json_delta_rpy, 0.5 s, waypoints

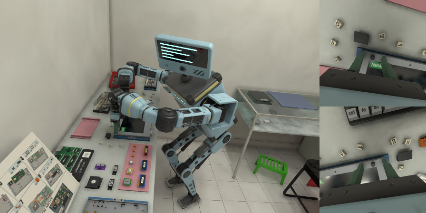R 487 -200 37, 0 0 -100, -46 -89 0, 54. L 597 12 38, 0 0 -100, -46 -89 0, 50. Base. Camera 862 983 742, -42 -77 -48, -89 44 9

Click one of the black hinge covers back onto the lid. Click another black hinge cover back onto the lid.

{"right": {"position": {"x": -0.1, "y": -0.9, "z": 7.0}}, "left": {"position": {"x": 1.0, "y": 0.1, "z": 6.7}, "rotation": {"roll": 0.1, "pitch": 0.0, "yaw": 0.0}, "grip": 0.49}, "base": {"forward": -0.1, "left": 0.2, "turn_left": 0.0}}
